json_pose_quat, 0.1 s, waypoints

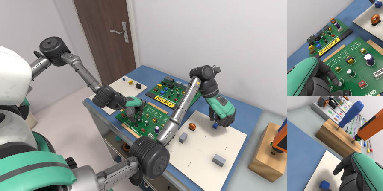R 665 -351 67, -1 1 -100, -1 -100 -1, 21, tips 15 21 124, 15 71 125, 7 44 74, -10 40 66, -21 39 59. L 472 -72 59, 0 0 -100, -100 0 0, 5, tips 15 -29 124, 17 -55 123, 6 -44 74, -10 -40 66, -21 -39 60. Base. Camera 216 -425 551, 51 57 -64, 69 -72 -10
{"right": {"position": [0.665, -0.351, 0.067], "rotation": [0.003, -1.000, 0.006, 0.006], "gripper": 0.021, "thumb": [0.015, 0.021, 0.124], "index": [0.015, 0.071, 0.125], "middle": [0.007, 0.044, 0.074], "ring": [-0.010, 0.040, 0.066], "little": [-0.021, 0.039, 0.059]}, "left": {"position": [0.472, -0.072, 0.059], "rotation": [0.001, 0.708, -0.706, 0.002], "gripper": 0.005, "thumb": [0.015, -0.029, 0.124], "index": [0.017, -0.055, 0.123], "middle": [0.006, -0.044, 0.074], "ring": [-0.010, -0.040, 0.066], "little": [-0.021, -0.039, 0.060]}, "base": [0.000, 0.000, 0.000]}

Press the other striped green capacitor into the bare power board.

{"right": {"position": [0.666, -0.351, 0.065], "rotation": [-0.002, -1.000, 0.005, 0.002], "gripper": 0.022, "thumb": [0.015, 0.021, 0.125], "middle": [0.007, 0.044, 0.073], "ring": [-0.010, 0.040, 0.065]}, "left": {"position": [0.481, -0.070, 0.057], "rotation": [0.001, 0.708, -0.706, 0.001], "gripper": 0.000, "thumb": [0.015, -0.036, 0.124], "index": [0.016, -0.053, 0.125], "middle": [0.007, -0.044, 0.073], "ring": [-0.010, -0.040, 0.065], "little": [-0.021, -0.039, 0.059]}}
